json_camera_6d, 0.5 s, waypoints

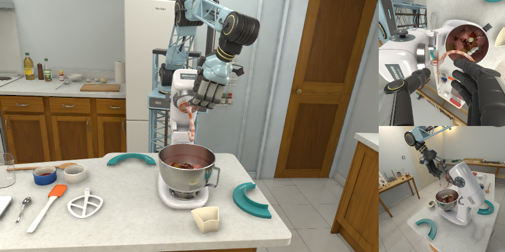R 33 -110 981, -41 61 68, 12 77 -62, 52, tips 0 -40 176, 30 35 178, 0 36 178, -30 36 178. Camera 675, 6 -93 -35
{"arm": {"position": [0.033, -0.110, 0.981], "rotation": [0.904, 0.178, 0.389, 0.117, 0.772, -0.625], "gripper": 0.052, "thumb": [0.000, -0.040, 0.176], "index": [0.030, 0.035, 0.178], "middle": [0.000, 0.036, 0.178], "ring": [-0.030, 0.036, 0.178]}}

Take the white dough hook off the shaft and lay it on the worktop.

{"arm": {"position": [0.027, -0.105, 0.994], "rotation": [0.904, 0.178, 0.388, 0.117, 0.771, -0.626], "gripper": 0.024, "thumb": [0.000, -0.025, 0.176], "index": [0.030, 0.022, 0.178], "middle": [0.000, 0.022, 0.178], "ring": [-0.030, 0.022, 0.178]}}
